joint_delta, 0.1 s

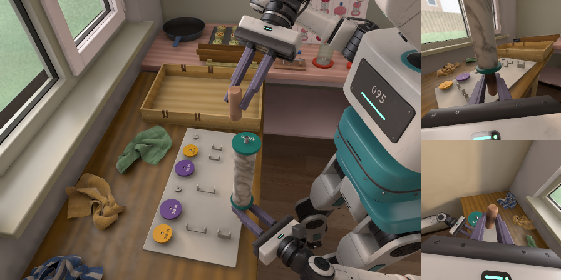R joints 107 38 -68 116 -94 73 36, 471 -7 432, 55 53 -64, 73 -68 5, 26. L joints -5 20 -11 109 86 -49 113, 457 46 86, 48 -86 -18, -87 -48 0, 27. Torso joints 389. Base. Camera 582 450 808, -8 -68 -73, -99 14 -3

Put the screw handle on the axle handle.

R493486505540438462580488 L498500501502505501496487 B500500500
